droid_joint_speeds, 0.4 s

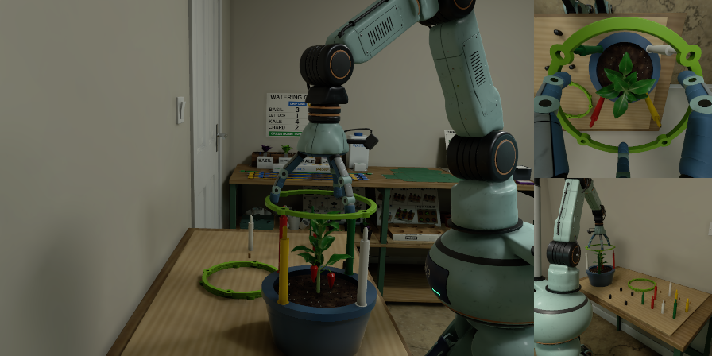R joints -33 12 104 -5 58 -25, 374 238 1055, 0 0 -100, 50 87 0, 142, tips 0 -84 144, 76 44 143, -76 44 142. Torso joints 271. Base. Camera 458 1079 1257, 2 -98 -19, -100 -3 2

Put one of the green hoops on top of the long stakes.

[-0.02, 0.02, 0.02, -0.01, -0.03, 0.03, 0.00, 0.000, 0.003, 0.002, 0.003, -0.001, -0.001, -0.002, -0.001, 0.000, 0.000, 0.000, 0.000, 0.000]
